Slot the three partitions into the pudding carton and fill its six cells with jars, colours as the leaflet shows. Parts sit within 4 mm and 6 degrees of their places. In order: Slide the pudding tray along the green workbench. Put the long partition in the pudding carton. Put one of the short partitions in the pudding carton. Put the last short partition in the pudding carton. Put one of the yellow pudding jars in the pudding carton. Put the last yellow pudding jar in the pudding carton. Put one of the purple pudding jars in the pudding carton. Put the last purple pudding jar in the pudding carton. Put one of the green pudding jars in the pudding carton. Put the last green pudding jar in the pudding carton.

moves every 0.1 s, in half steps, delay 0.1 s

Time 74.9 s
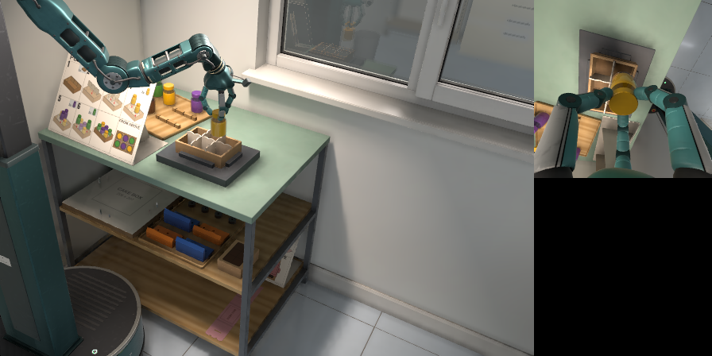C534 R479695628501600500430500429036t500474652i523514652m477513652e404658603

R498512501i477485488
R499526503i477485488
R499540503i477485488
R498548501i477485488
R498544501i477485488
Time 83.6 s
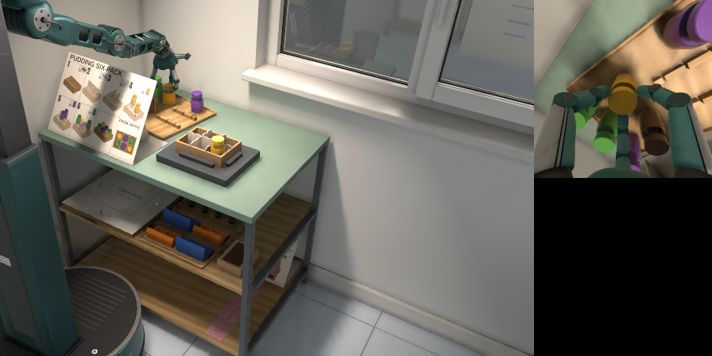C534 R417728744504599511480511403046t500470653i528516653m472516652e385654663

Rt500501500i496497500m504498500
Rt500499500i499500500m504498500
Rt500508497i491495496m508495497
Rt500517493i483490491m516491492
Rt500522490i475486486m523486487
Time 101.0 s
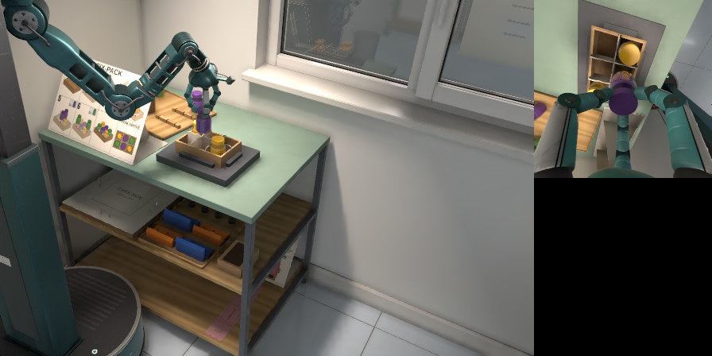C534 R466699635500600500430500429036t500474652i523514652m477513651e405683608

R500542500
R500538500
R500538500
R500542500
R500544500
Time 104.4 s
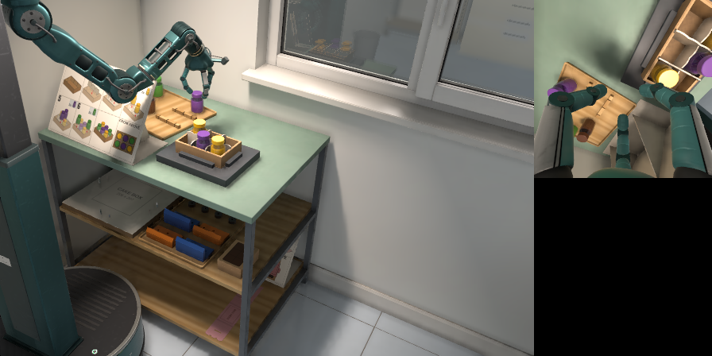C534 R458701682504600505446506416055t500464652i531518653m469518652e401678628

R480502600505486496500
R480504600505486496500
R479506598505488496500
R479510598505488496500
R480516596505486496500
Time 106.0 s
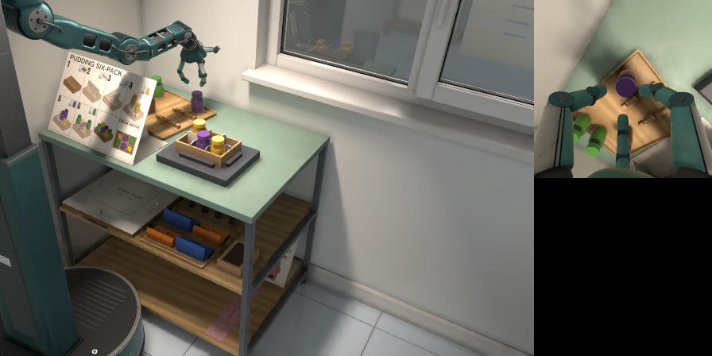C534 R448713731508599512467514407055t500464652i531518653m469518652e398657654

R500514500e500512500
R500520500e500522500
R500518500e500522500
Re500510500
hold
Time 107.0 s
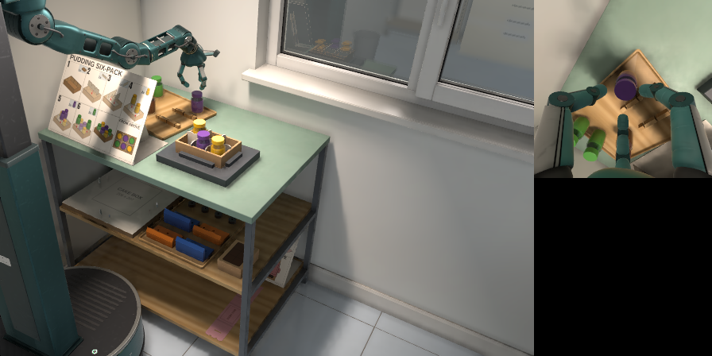C534 R448717731508599512467514407055t500464652i531518653m469518652e398661654

R501530497
R502542499
R500546500499498498500t500504500i496498500m503498500
R500534500t500505500i495497500m504498500
R500520500500500500500t500505500
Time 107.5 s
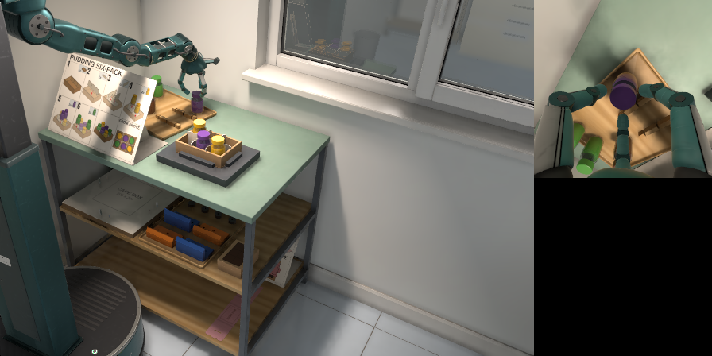C534 R448726730508599512467514406054t500465652i530518653m469518652e399658655

R500508500t500505500i495497500m504498500
Rt500505500i495497500m504498500
Rt500501500i495497500m504498500
Rt500499500i499500500m504498501
Rm501500500
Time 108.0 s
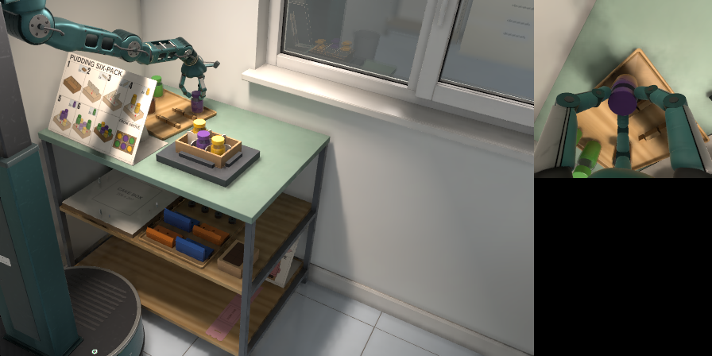C534 R448728730508599512467514406041t500470653i524514653m475514652e400655656

Rt500508497i491495496m506496497
Rt500515495i482490492m515491493
Rt500517494i480489490m517490491
R500496500t500517494i479488490m519489491
R500484500t500514495i482490492m516491493
R502466499
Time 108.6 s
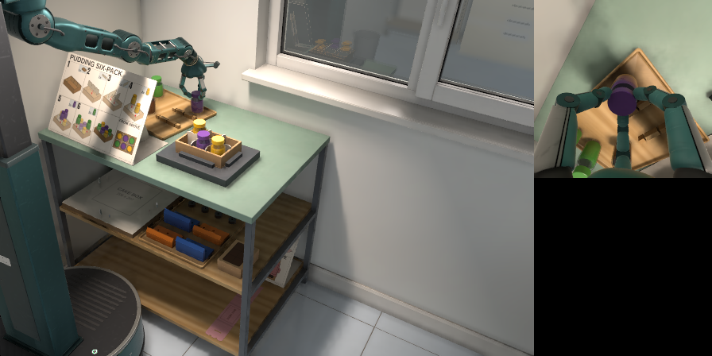C534 R448728730508599512467514406037t500472652i522513652m477513652e400656656

R503448497
R509436485498500501500t500515494i482490491m517490492
R525430467497500503500t500517493i479488489m519489490
R537430449495500504500t500519492i477487487m522488489
R541438432495500504500t500520492i475486487m523487488
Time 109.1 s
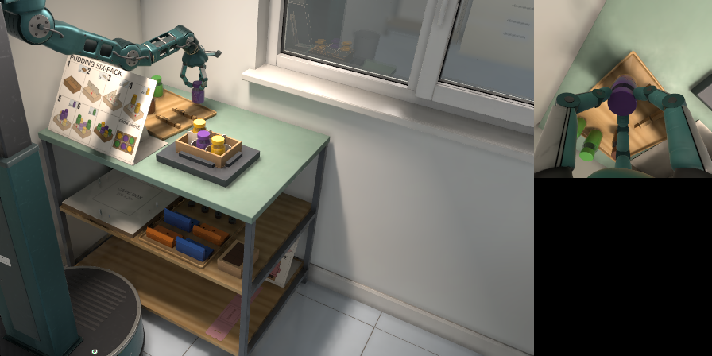C534 R451715727507599511467513406037t500472652i522513652m477513652e400661652

R538446421i475486487
R532454412i475487487
R530460407
R526466404
R524470405
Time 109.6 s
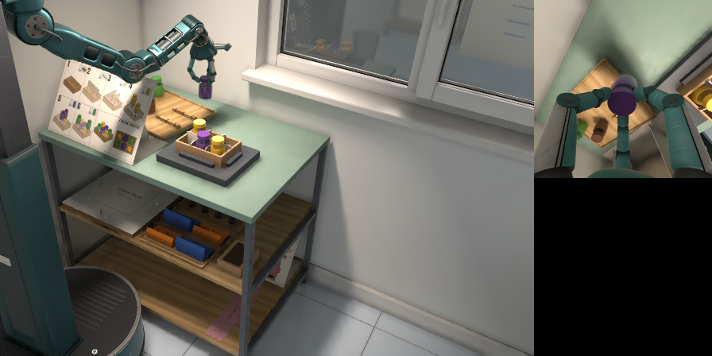C534 R460701705506599509467511406036t500473652i522513652m477513652e406668641

R524472403500500500500
R523474401
R521476402500502500500
R520476400500502500500
R522476399502500499500t500520491i475487486
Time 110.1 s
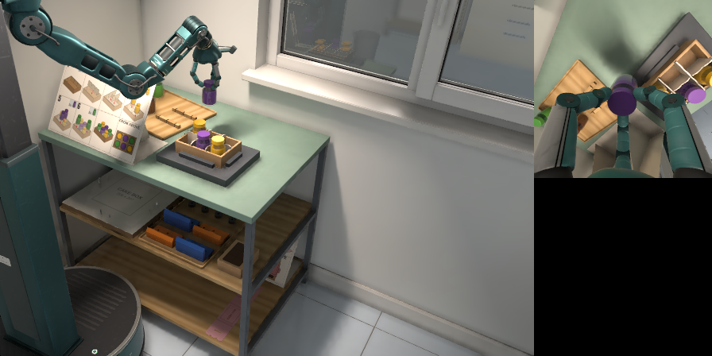C534 R466693678507599510466512407036t500473652i522513652m477513652e410675627

R522482404502500499500i475487486
R520494411i475487486
R516506426500500500500i475487486
R511518445i475487486
R508526462499502498500i475487486
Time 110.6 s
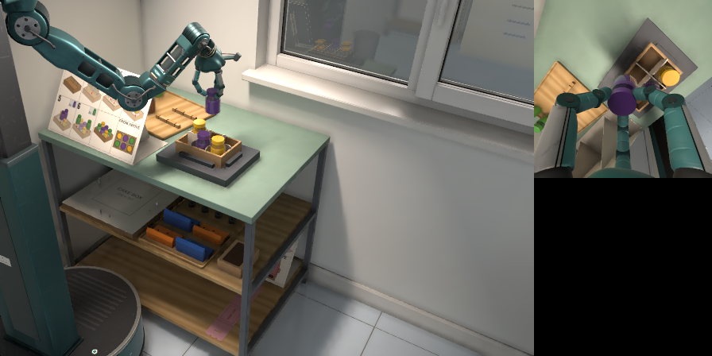C534 R472690653508599512466514407036t500473652i522513652m477513652e413678614

R505522481i475488486
R499516494500500500500i475488486
Ri475488486
Ri475488486
Ri475488486
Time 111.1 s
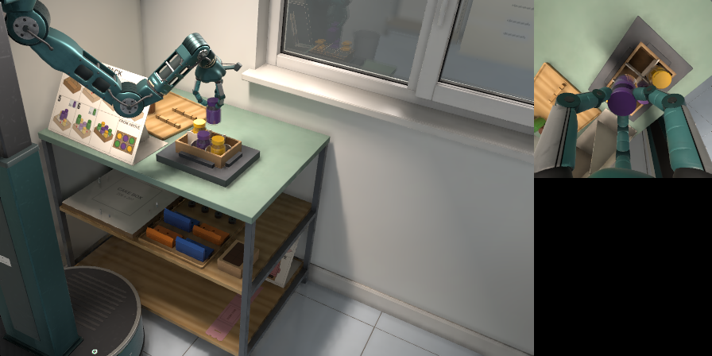C534 R473696648508599512466514407036t500473652i522513652m477513652e411681610

R500498500i475488486
Ri475488487
Ri475488487
Ri475488486
Ri475488486
Ri475488486
Ri475488487
R500502500i475488487
R499516498i475488486
R501530497499500503500i474489486
R501542497497500508500i474489487m523488489
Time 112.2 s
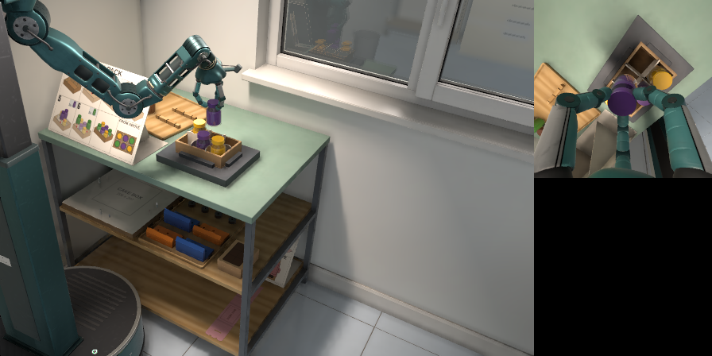C534 R473698648508599511466513407036t500473652i522513652m477513652e411681610

R500546500495500509500i474489487
R500542500498500505500i474489486
R500536500i474489486
R500538500500500500500i474489486
R497542499i474489486
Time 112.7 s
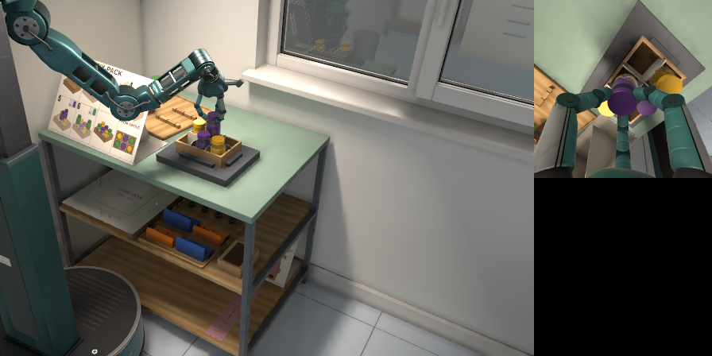C534 R473710648503600509465510407036t500473652i522513652m477513652e409683609

R498544501i474489486
R500542500i474489486
R500530500i474489486
R500516500i474489486
R498506501i474489486
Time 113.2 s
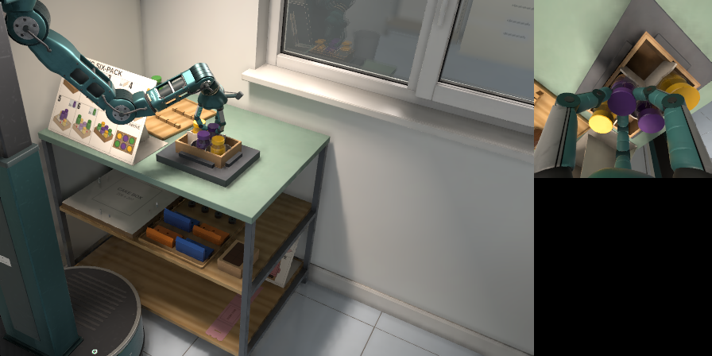C534 R473720648503600509465510407036t500473652i522513652m477513652e405686608

R497502499i474489486
Ri474490486m523488488
Ri474490486
Ri474490486m523488488
Ri474490487m523488488
R500502500t500513495i482493492m515492493
Rt500503499i496498499m504498499
R500500500t500499500i501500500m499500500
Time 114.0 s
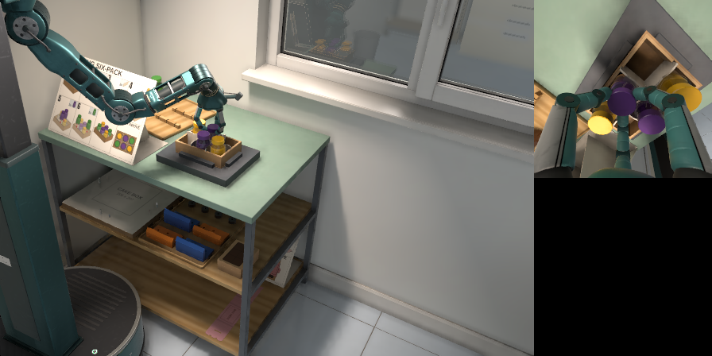C534 R473721648503600509465510407037t500472652i522513652m476514652e405686608

R500498500t500499500i501501500m499501500
Rt500498500i501501500m499501500
R503496501t500498500i502501500m499501500
R501490502t500495500i506503500m496502500
R500484500m495503500
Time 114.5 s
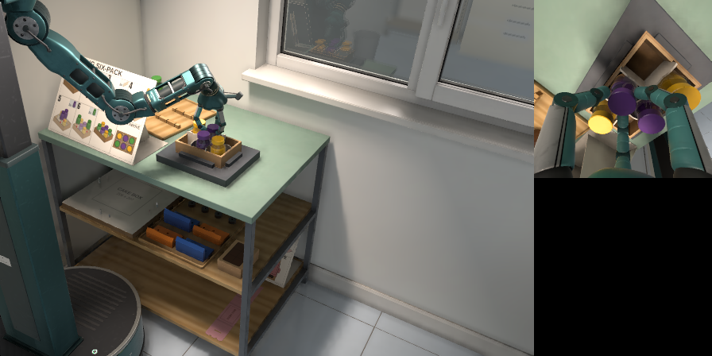C534 R473720648503600509465510407044t500469652i525514652m473515653e405686608

R498474501t500498500
R496456506t500498500i503502500
R493444518498496501500t500498500
R480444539496492502500
R466452563495490504500
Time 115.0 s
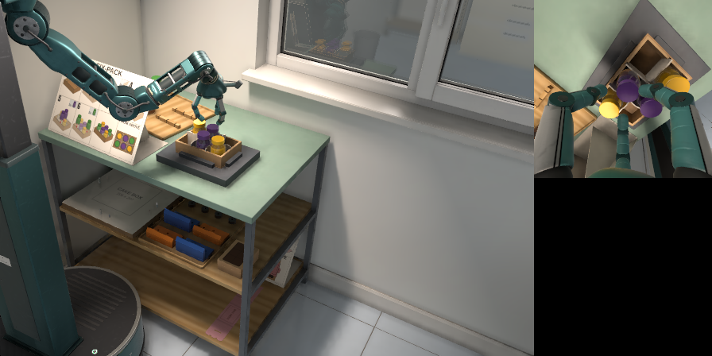C534 R472709650503600508467509406055t500464652i531518653m469518653e408684610

R456464580495486504500
R452472590494484502500
R450480596493484503500
R448484596493484505500
R448486596495484504500
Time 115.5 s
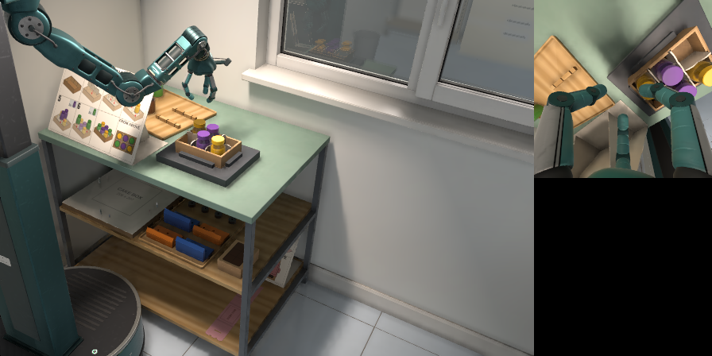C534 R459701674499600503480502402056t500464652i531518653m469518653e408678624

R448488596495484504500
R447490595495482504500
R444492594495482504500
R442494593497484503500
R437498590499484503500
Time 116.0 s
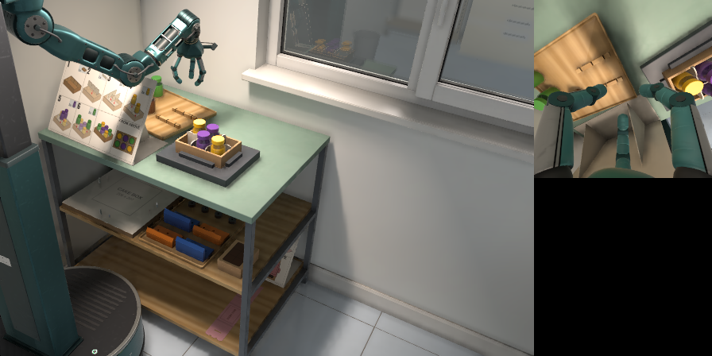C534 R444698700495600497496496400056t500464652i531518653m469518653e404670641

R432500586501484502500
R428504581500486500500
R425508578502486499500
R421512573502486499500
R416518567504486498500
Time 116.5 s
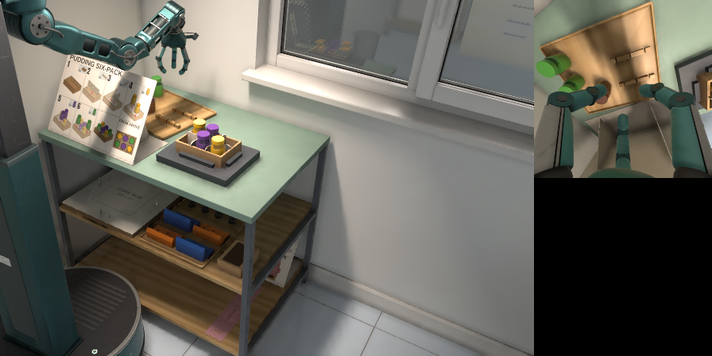C534 R425700723494600495511496401056t500464652i531518653m469518653e396662654

R413522561505486496500
R412526558505486496500
R415530556505488496500
R422534551505490496500
R434538544506490498500
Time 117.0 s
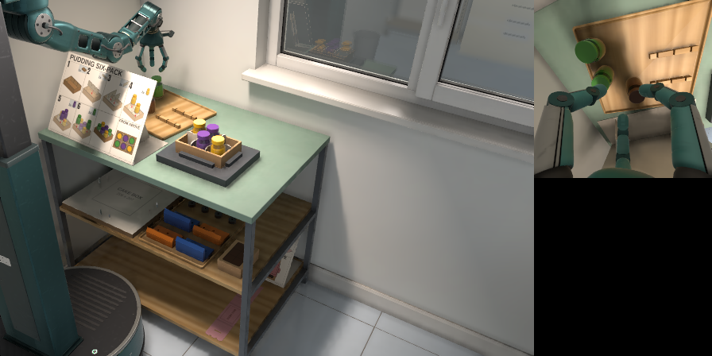C534 R401707739498600497523498403056t500464652i531518653m469518653e383660663

R454542529504492498500
R470540517
R486530508502498499500
R495518504
hold
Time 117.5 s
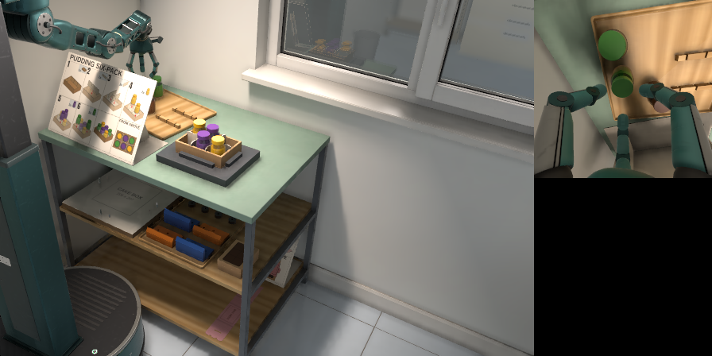C534 R392717745500600499528499404056t500464652i531518653m469518653e377659666

R500502500
hold
hold
hold
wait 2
R500512500
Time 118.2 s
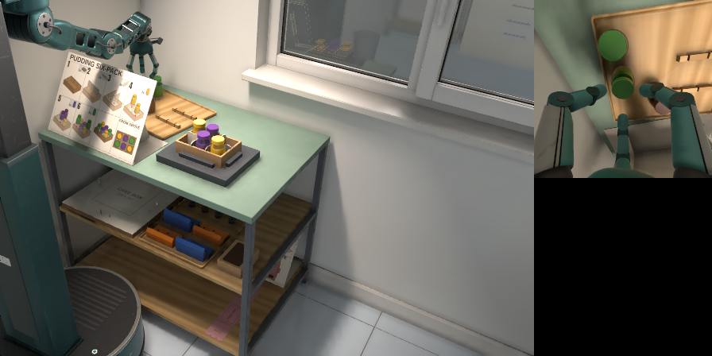C534 R392717746500600500528500404056t500464652i531518653m469518653e377659666

R501528502
R501540502
R501542502t500503500i497499500m503499500
R500534500502500499500t500505500i496497500m504497500
R500522500
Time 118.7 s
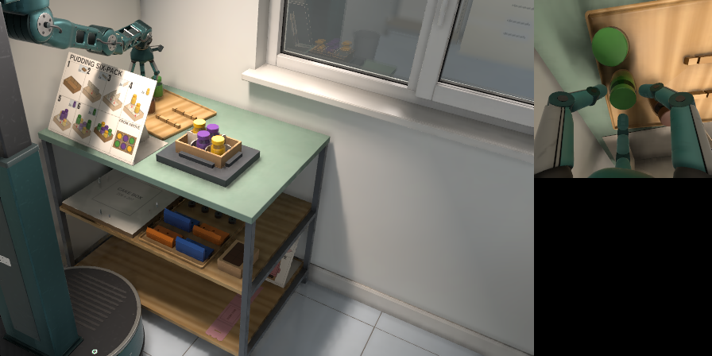C534 R392726746500600499528499404053t500465652i530517653m470517653e377656667

R499512498t500505500i496497500m504497500
Rt500505500i496497500m504497500
Rt500505500i496497500m504497500
Rt500505500i496497500m504497500
Rt500503499i495497498m505497498
Rt500511495i486492493m514492493
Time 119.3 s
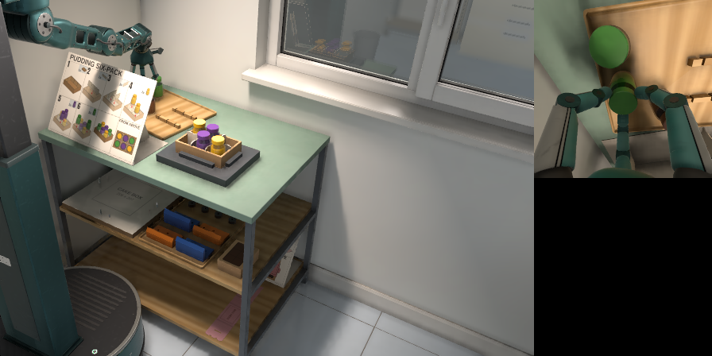C534 R392728746500600500528500404039t500472653i524514653m475514653e377656667

Rt500518492i477487488m523487488
Rt500519491i476486487m524486487
R500496500
R500484500t500518492
R503468501
R507450497
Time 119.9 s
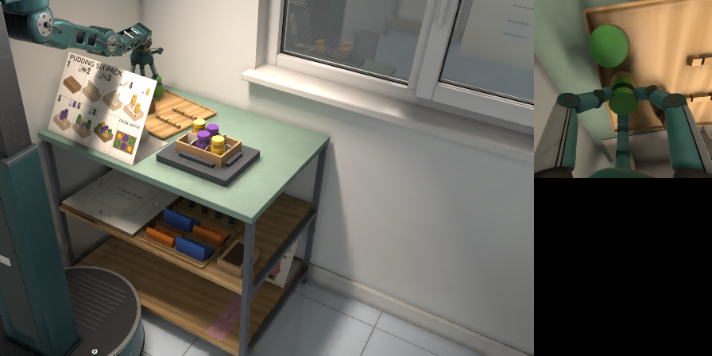C534 R392727746500600500528500404036t500474652i523513652m477513652e377657667

R516434491498502501500
R540426483498506501500
R564428472499510503500
R579436462499510503500
R586442457497512503500
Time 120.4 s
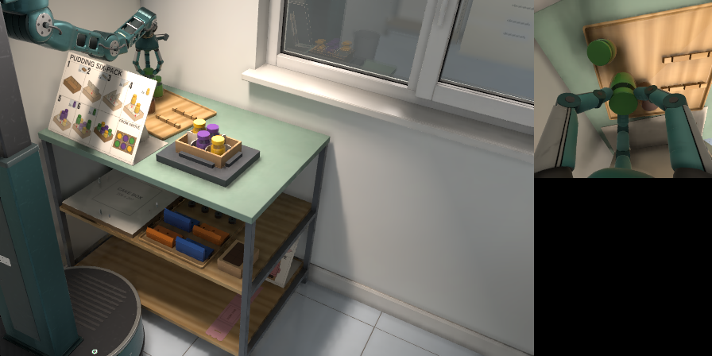C534 R400710742499600500524500403036t500474652i523513652m477513652e381660664

R585450450496512502500
R583458445498512501500
R579466436498514501500
R577470426498514501500
R574476420499514498500
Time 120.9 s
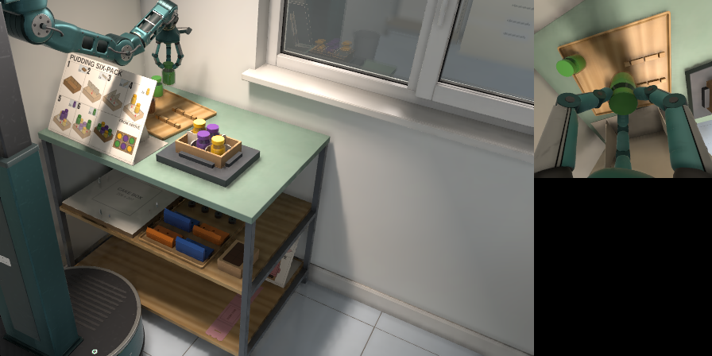C534 R423698728497600499512499401036t500474652i523513652m477513652e393660657

R572478419499514498500
R567482417498514501500
R566484415498514501500
R565488413497514499500
R564488411499514498500
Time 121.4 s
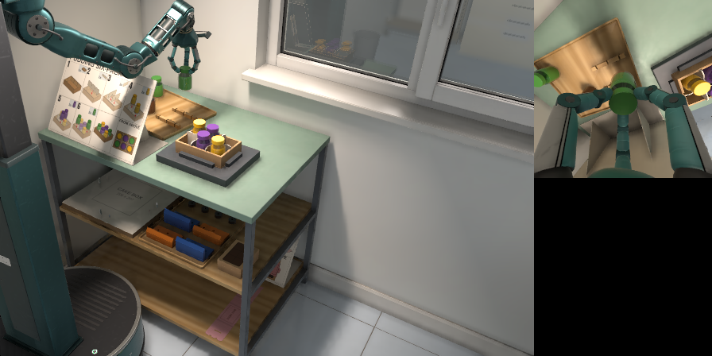C534 R442692705498600499499499400036t500474652i523513652m477513652e403666646

R562488410500514500500
R562490410500514500500
R562490410499514498500
R562490410499512498500
R562492410500512500500
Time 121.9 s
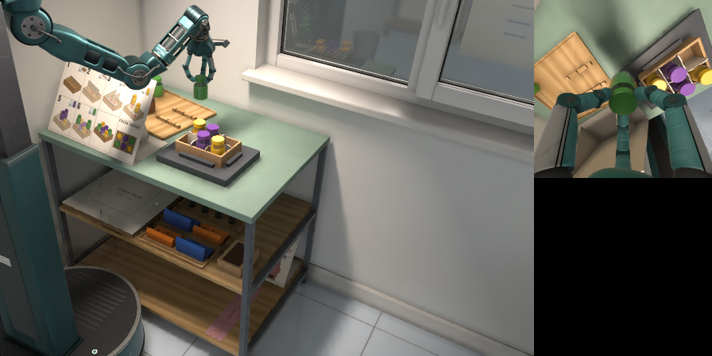C534 R460690680499600499485499401036t500474652i523513652m477513652e412668632

R562492410500514500500
R562492410499514498500
R562494410499514498500
R556502417499514498500
R549510427499512498500
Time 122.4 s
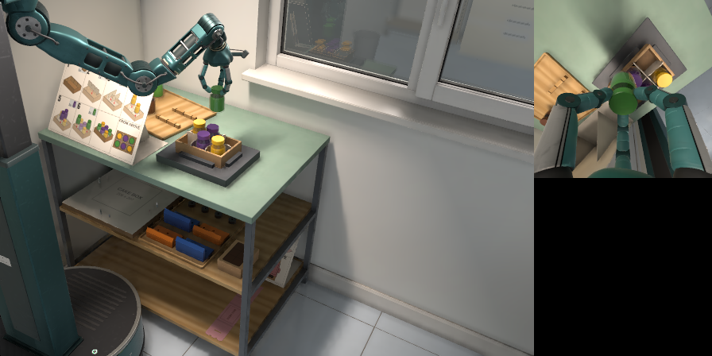C534 R477688655499600500473500404036t500474652i523513652m477513652e421666619

R536520443499508498500
R525528461500506500500
R513528479
R506520493
R502510499499500498500
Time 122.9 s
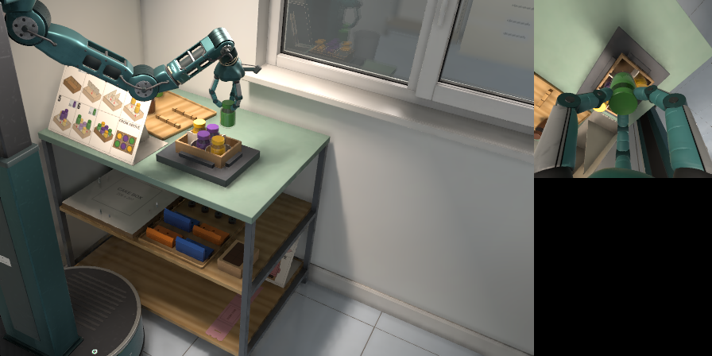C534 R486694641499600500466500406036t500474652i523513652m477513652e423666611

hold
hold
hold
hold
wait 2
R497512499
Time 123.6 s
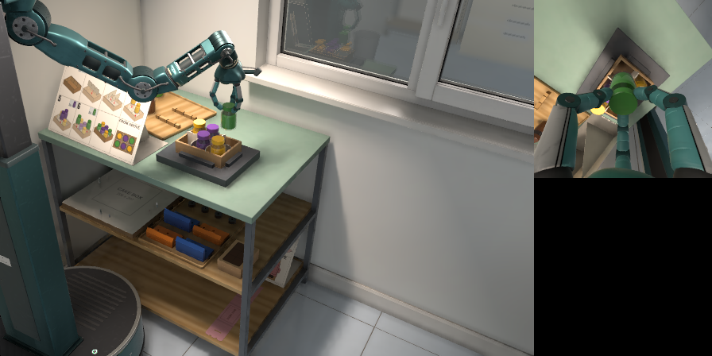C534 R486695641500600500466500406036t500474652i523513652m477513652e423667611

R497526499502500499500
R499538498
R499544498
R497544499501500497500
R500536500501500497500
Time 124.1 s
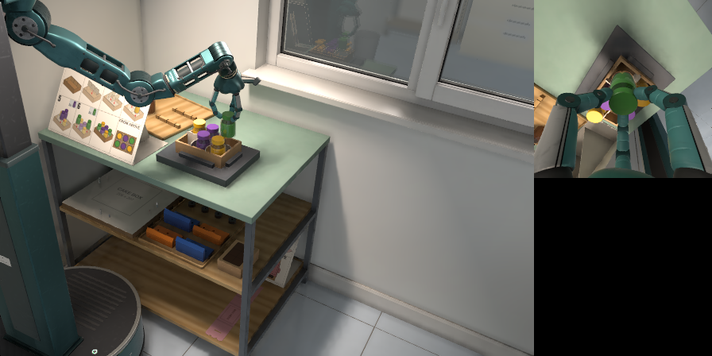C534 R486705641500600500465500406036t500474652i523513652m477513652e420671610

R500536500
R500540500
R498544501
R498542501
R500532500
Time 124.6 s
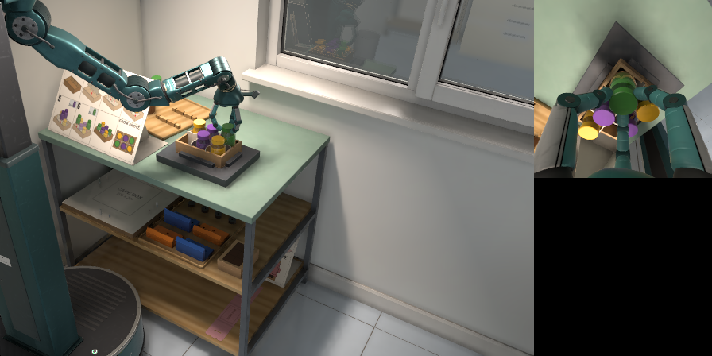C534 R486716641501600501465501406036t500474652i523513652m477513652e417674609

R500520500
R500508500
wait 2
Rt500513495i481490491m519490491
Rt500505499i493496498m507496498
Rt500499500i501500500m499500500
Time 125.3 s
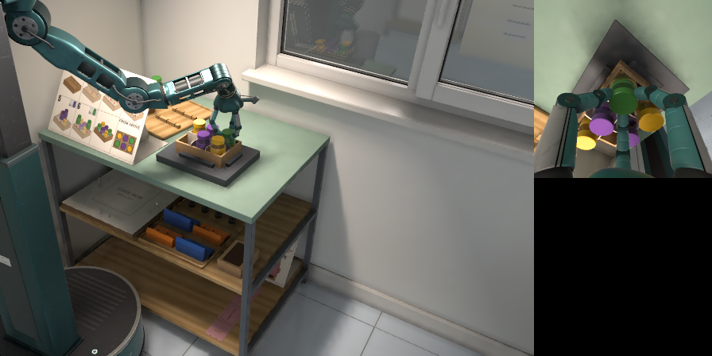C534 R486720641501600501466501406036t500474652i523513652m477513652e417676609

R499496498
R499494498t500499499i501501499m499501499
R500492500t500498499i501501499m499501499
R498486501t500495500i505503500m495503500
R498478501i503502500m497502500
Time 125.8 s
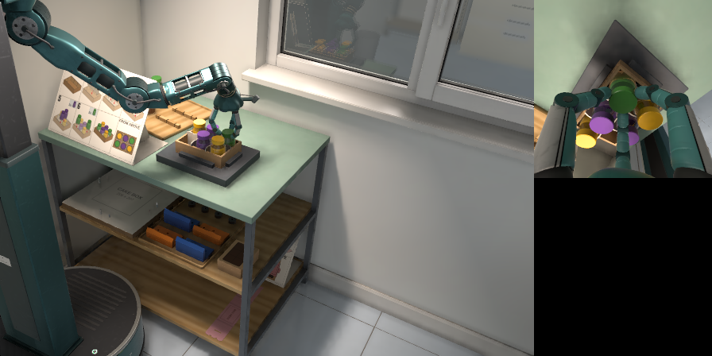C534 R486719641501600501465501406042t500471652i525515652m475515652e417675609

R497464503t500495501i505503501m495503501
R494454511
R483452531500498500500t500497500
R469456555503496501500
R458462575503494501500
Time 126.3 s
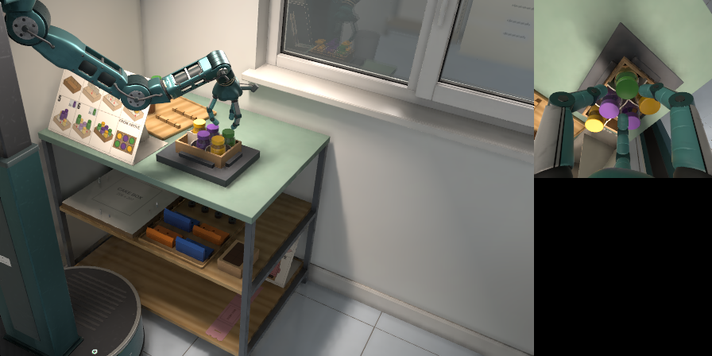C534 R484709644501600501466501406055t500464652i531518653m469518653e417674611

R454468585503492501500
R451474589503492501500
R449476589503492501500
R449478589503494501500
R449480589503494501500
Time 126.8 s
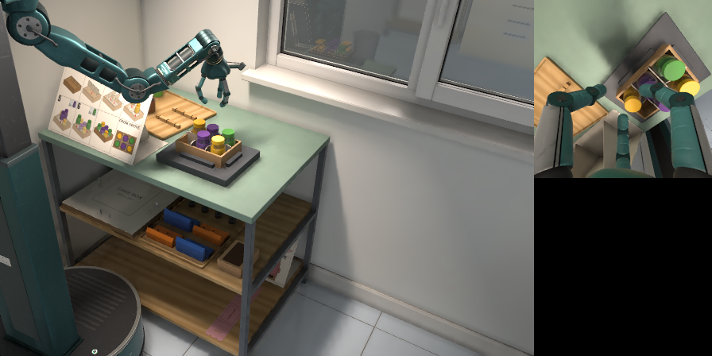C534 R472701667501600503473503404056t500463652i531518653m469518653e413674622

R450482591503492501500
R450482591504492500500
R450480591504492498500
R449482589502492499500
R449482589504494500500
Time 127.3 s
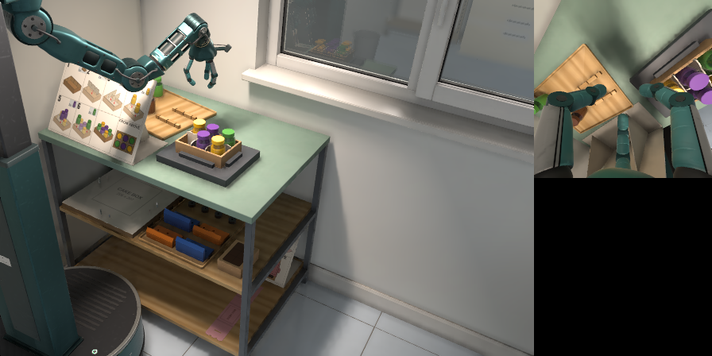C534 R458696692500600506479506402056t500463652i531518653m469518653e408670636

R449484589504494500500
R447484588504492498500
R441488586504492498500
R438494583506494498500
R434500580507494497500
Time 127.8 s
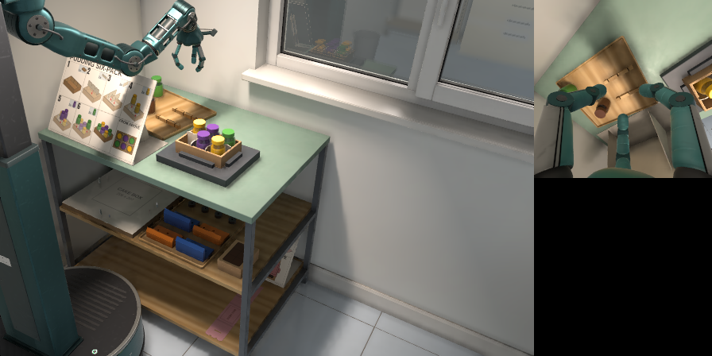C534 R443691717500600508486508401056t500463652i531518653m469518653e402663649

R429506578507494497500
R426510575507494497500
R427512573509494496500
R427514573509494496500
R427516573508494494500
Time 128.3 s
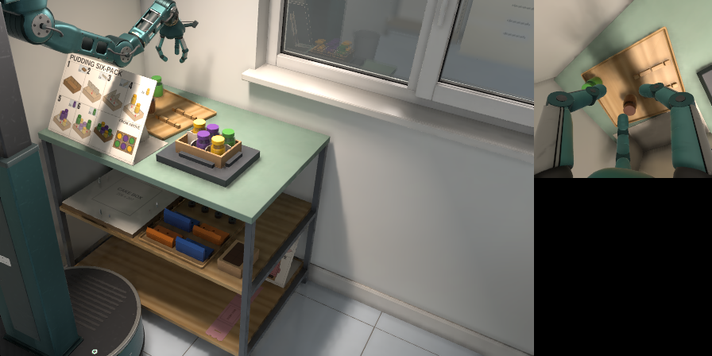C534 R424693739502599515492515401056t500463652i531518653m469518653e391661658

R428520570508494494500
R433526562507494495500
R440528554507496497500
R457530542506498498500
R471532528504498498500
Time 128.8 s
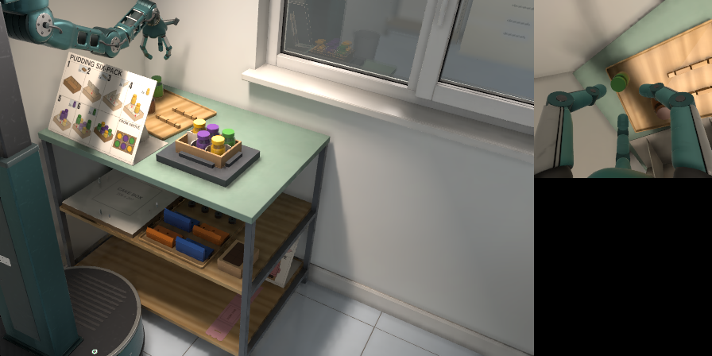C534 R405699757506598521498521402056t500463652i531518653m469518653e380657666

R483526516504498498500
R494520507
hold
R500502500
hold
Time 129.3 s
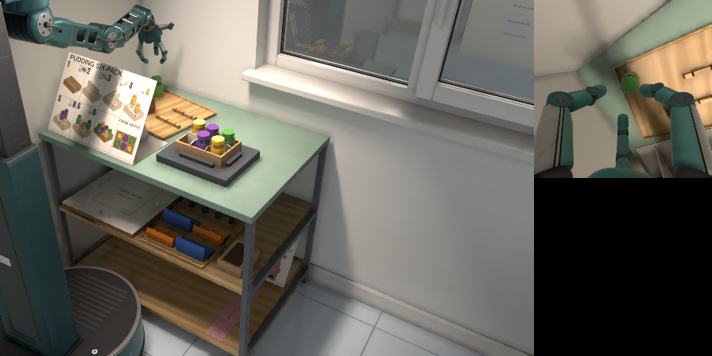C534 R401705761506597523499523403056t500463652i531518653m469518653e377655668

hold
hold
R500510500e500512500
R500528500e500528500
R500542500e500540500
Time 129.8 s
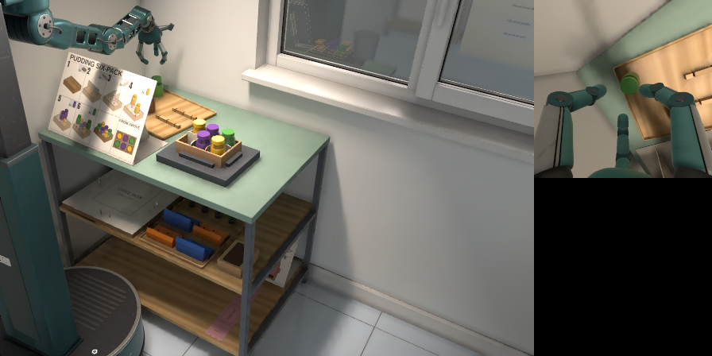C534 R401707761507597523499523403056t500463652i531518653m469518653e377656668

R500544500e500542500
R500538500e500540500
R500526500e500530500
Re500514500
hold
